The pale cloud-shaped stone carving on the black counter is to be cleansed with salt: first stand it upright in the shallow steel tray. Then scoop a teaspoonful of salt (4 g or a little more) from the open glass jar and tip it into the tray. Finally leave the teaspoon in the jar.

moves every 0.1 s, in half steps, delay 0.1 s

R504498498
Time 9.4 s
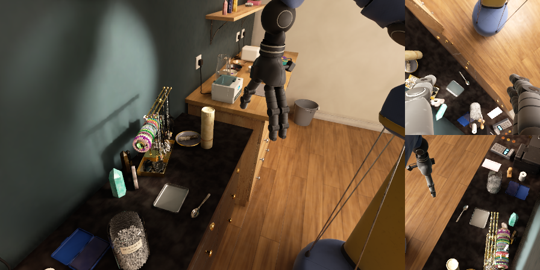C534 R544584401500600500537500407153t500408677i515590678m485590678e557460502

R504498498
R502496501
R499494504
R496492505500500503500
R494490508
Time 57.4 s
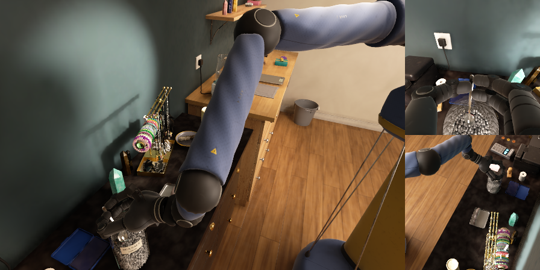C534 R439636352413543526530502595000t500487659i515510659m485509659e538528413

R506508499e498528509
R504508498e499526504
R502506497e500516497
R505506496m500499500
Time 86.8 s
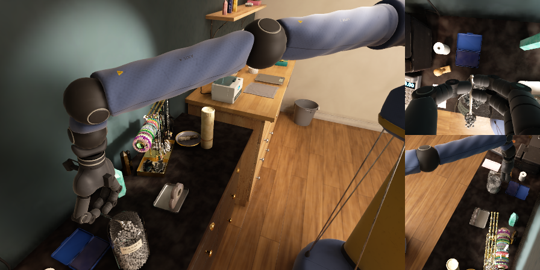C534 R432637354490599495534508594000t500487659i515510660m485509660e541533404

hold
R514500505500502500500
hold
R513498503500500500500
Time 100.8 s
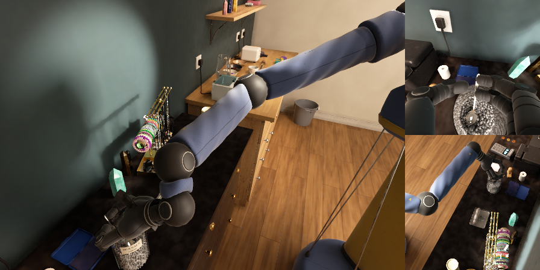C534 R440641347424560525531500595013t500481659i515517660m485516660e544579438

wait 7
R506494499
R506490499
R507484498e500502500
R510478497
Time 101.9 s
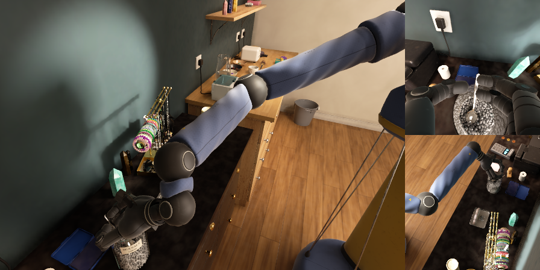C534 R441641347424560525531500595014t500481658i515517660m485517660e544579438

R514468495
R515454494
R515440494
R515428497
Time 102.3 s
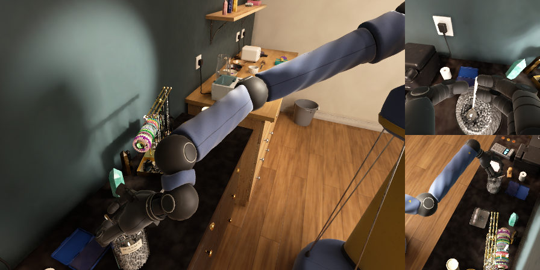C534 R442634347424560525531500595014t500481658i515517660m485517660e545581438

R515420497
R514412495e515526477
R515414494e517532475
R515426497e511522476
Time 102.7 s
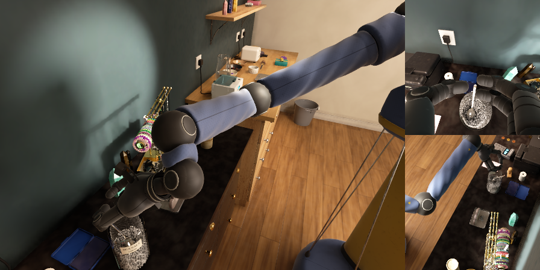C534 R445617346424561524531500595014t500481658i515517660m485517660e548587434

R512442494e504508485
R508462496
R507478498
hold
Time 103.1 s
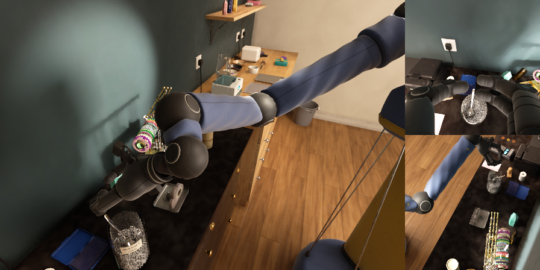C534 R446605346425561525531500595014t500481658i515517660m485517660e552593430

hold
hold
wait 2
R505494496
hold
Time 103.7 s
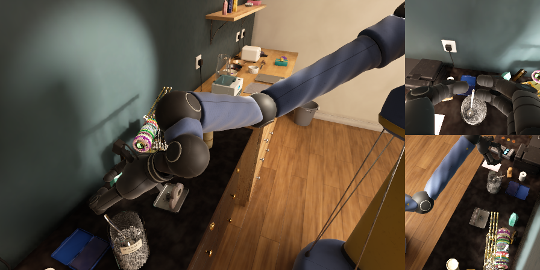C534 R446605346424560525531500595014t500481658i515517660m485517660e552593430

hold
R504496498
hold
hold
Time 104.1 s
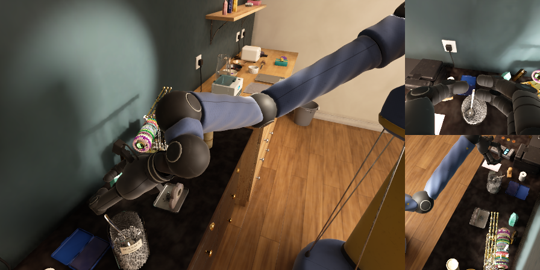C534 R446604345424560525531500595014t500481658i515517660m485517660e552593429

hold
hold
hold
hold
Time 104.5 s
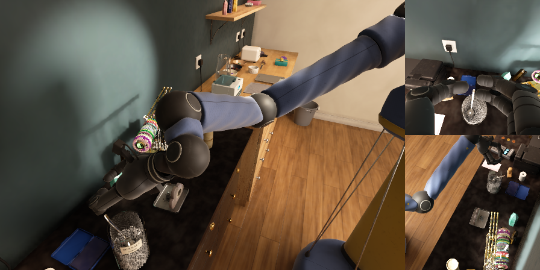C534 R446604345424560525531500595014t500481658i515517660m485517660e552592429

done
